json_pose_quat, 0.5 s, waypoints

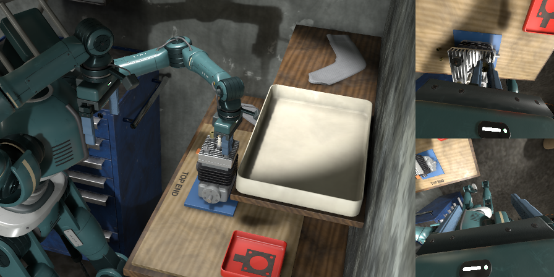R 311 -167 527, 0 0 -100, 0 -100 0, 110. L 504 223 219, 0 0 -100, -12 -99 0, 13. Base. Camera 799 -1071 1240, -21 77 -60, 96 29 3
{"right": {"position": [0.311, -0.167, 0.527], "rotation": [0.000, -1.000, 0.000, 0.000], "gripper": 0.110}, "left": {"position": [0.504, 0.223, 0.219], "rotation": [0.002, 0.998, -0.062, 0.002], "gripper": 0.013}, "base": [0.000, 0.000, 0.000]}

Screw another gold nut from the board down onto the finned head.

{"right": {"position": [0.311, -0.166, 0.527]}, "left": {"position": [0.503, 0.224, 0.219], "rotation": [0.003, 0.996, 0.090, 0.004], "gripper": 0.028}}
